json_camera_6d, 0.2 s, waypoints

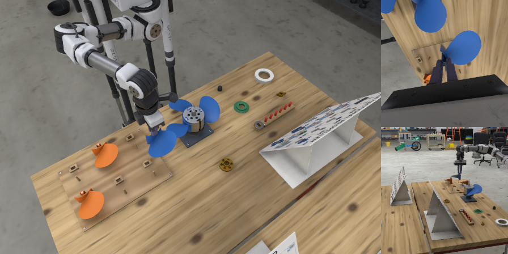R -129 11 901, 1 58 81, 57 67 -48, 11. Base. Camera 952, -1 -57 -82
{"arm": {"position": [-0.129, 0.011, 0.901], "rotation": [0.823, -0.470, 0.320, 0.568, 0.666, -0.483], "gripper": 0.011}, "base": [0.000, 0.000, 0.000]}

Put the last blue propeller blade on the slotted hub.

{"arm": {"position": [-0.087, -0.021, 0.901], "rotation": [0.823, -0.474, 0.314, 0.568, 0.668, -0.480], "gripper": 0.000}, "base": [0.000, 0.000, 0.000]}
